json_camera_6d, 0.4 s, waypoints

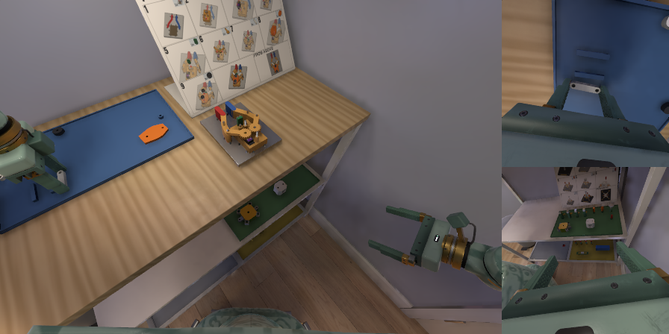R 349 158 544, -64 -16 75, 65 -63 42, 110. L -429 24 462, 0 57 82, -53 -69 49, 54. Base. Camera 1234, 0 -57 -82
{"right": {"position": [0.349, 0.158, 0.544], "rotation": [-0.407, -0.755, -0.513, 0.650, -0.634, 0.418], "gripper": 0.110}, "left": {"position": [-0.429, 0.024, 0.462], "rotation": [-0.846, 0.438, -0.303, -0.533, -0.693, 0.486], "gripper": 0.054}, "base": [0.000, 0.000, 0.000]}

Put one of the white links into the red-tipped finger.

{"right": {"position": [0.349, 0.158, 0.544], "rotation": [-0.407, -0.755, -0.514, 0.650, -0.634, 0.418], "gripper": 0.110}, "left": {"position": [-0.427, 0.018, 0.458], "rotation": [-0.851, 0.433, -0.297, -0.526, -0.699, 0.486], "gripper": 0.044}, "base": [0.000, 0.000, 0.000]}
